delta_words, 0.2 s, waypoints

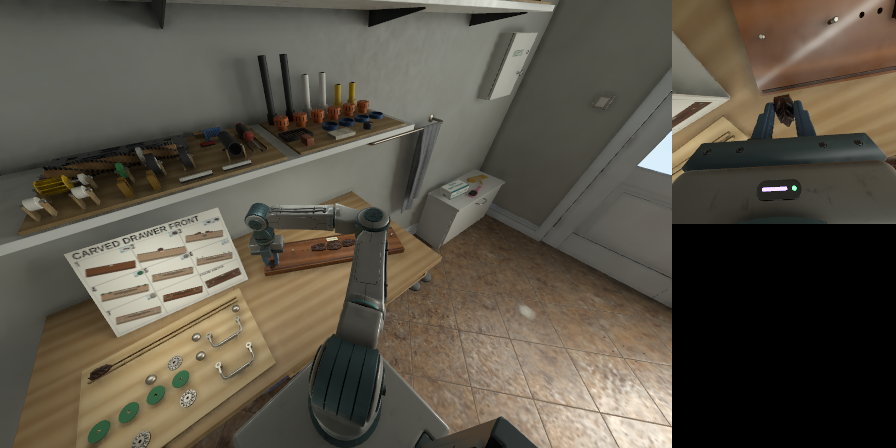R -242 675 537, 0 100 -1, 99 0 11, 26. Base. Camera 760, 0 67 75, 100 0 0

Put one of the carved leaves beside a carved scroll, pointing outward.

R right 20 away 20 cw 16 close 12 B500500501
